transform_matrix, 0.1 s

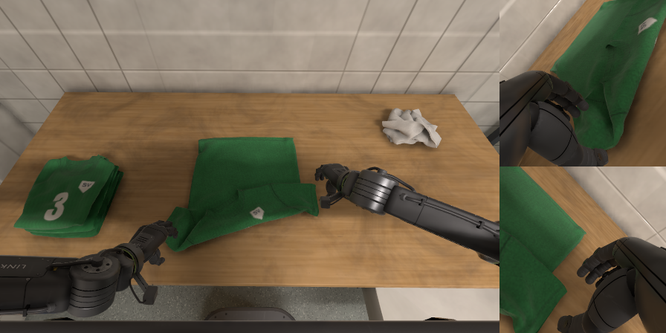R 447 -196 913, 7 5 -100, 99 14 8, 48, tips 12 9 104, 18 69 105, 4 69 105, -11 70 102, -23 71 92. L 294 196 898, 10 -5 -99, -95 29 -11, 47, tips 12 -9 104, 18 -69 106, 4 -69 105, -11 -70 102, -23 -72 92. Base. Head 0 55. Camera 124 0 1476, 57 0 -82, 0 -100 0
right matrix: -0.139 0.988 0.070 0.447 0.990 0.136 0.046 -0.196 0.036 0.076 -0.996 0.913; gripper: 0.048; thumb: 0.012 0.009 0.104; index: 0.018 0.069 0.105; middle: 0.004 0.069 0.105; ring: -0.011 0.070 0.102; little: -0.023 0.071 0.092
left matrix: -0.296 -0.950 0.096 0.294 -0.955 0.292 -0.047 0.196 0.017 -0.106 -0.994 0.898; gripper: 0.047; thumb: 0.012 -0.009 0.104; index: 0.018 -0.069 0.106; middle: 0.004 -0.069 0.105; ring: -0.011 -0.070 0.102; little: -0.023 -0.072 0.092
base: 0.000 0.000 0.000
head: 0.000 0.960

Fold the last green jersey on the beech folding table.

right matrix: -0.121 0.991 0.061 0.451 0.993 0.119 0.027 -0.195 0.019 0.064 -0.998 0.915; middle: 0.003 0.069 0.105
left matrix: -0.249 -0.966 0.075 0.319 -0.969 0.247 -0.027 0.171 0.007 -0.079 -0.997 0.913; ring: -0.011 -0.069 0.102; little: -0.023 -0.071 0.092
